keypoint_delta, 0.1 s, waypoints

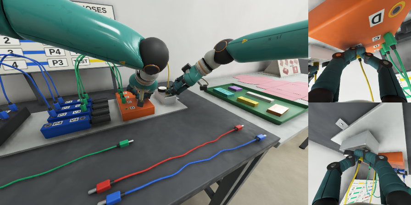R 72 186 456, -63 69 36, -26 25 -93, 0, tips 0 -7 144, 12 -5 141, -12 13 147. L -61 187 412, -24 69 68, -96 -28 -6, 0, tips 0 7 144, 12 5 141, -12 -13 147. Base. Head 0 29. Camera 249, 0 48 88, 100 0 0

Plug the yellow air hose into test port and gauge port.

R499512501501502499502502499t500526484i500488493m500469482 L499511502496502497504504497t500472481i500512492m500529485 B500500500 E499500
